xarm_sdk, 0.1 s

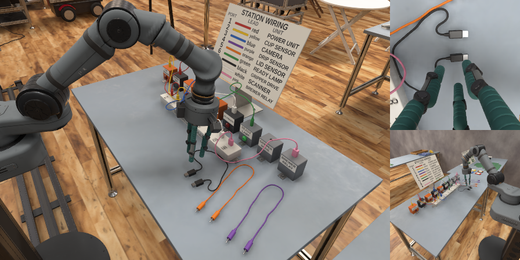R 547 -257 85, -13 1 -99, -81 -58 10, 35. Base. Camera 180 -791 694, 45 65 -62, 82 -57 0
arm.set_servo_cartesian([547.1, -257.3, 85.3, 174.1, 4.8, -55.1])
arm.set_gripper_position(235)
base.move(0.0, 0.0, 0.0)

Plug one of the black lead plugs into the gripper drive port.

arm.set_servo_cartesian([547.3, -265.9, 53.3, 174.1, 4.8, -54.6])
arm.set_gripper_position(236)
base.move(0.0, -0.2, 0.0)
